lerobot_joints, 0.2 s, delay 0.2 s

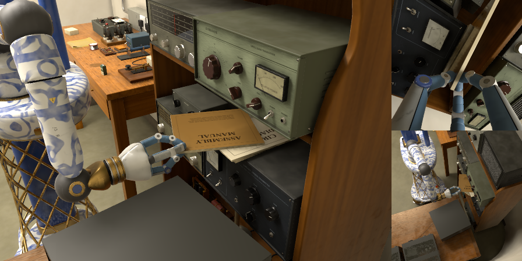R joints -9 72 -3 91 -84 -91 18, 512 300 159, -3 100 -1, 1 1 100, 1, tips 0 -11 145, 6 6 144, -3 5 145. Torso joints 587. Camera 1143 2 608, -76 41 -50, 49 87 -3
{"j1.pos": -8.6, "j2.pos": 71.7, "j3.pos": -3.2, "j4.pos": 91.0, "j5.pos": -83.7, "j6.pos": -90.9, "j7.pos": 18.1, "grip.pos": 1, "thumb_x.pos": 0.0, "thumb_y.pos": -11.1, "thumb_z.pos": 145.3, "index_x.pos": 6.4, "index_y.pos": 5.6, "index_z.pos": 143.9, "middle_x.pos": -3.4, "middle_y.pos": 5.4, "middle_z.pos": 145.5, "t1.pos": 586.7}

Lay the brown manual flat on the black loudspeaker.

{"j1.pos": -8.2, "j2.pos": 71.8, "j3.pos": -3.4, "j4.pos": 90.7, "j5.pos": -84.1, "j6.pos": -91.3, "j7.pos": 18.2, "grip.pos": 2, "thumb_x.pos": 0.0, "thumb_y.pos": -3.5, "thumb_z.pos": 140.8, "index_x.pos": -3.0, "index_y.pos": 0.1, "index_z.pos": 137.4, "middle_x.pos": 6.2, "middle_y.pos": -1.1, "middle_z.pos": 137.9, "t1.pos": 586.7}
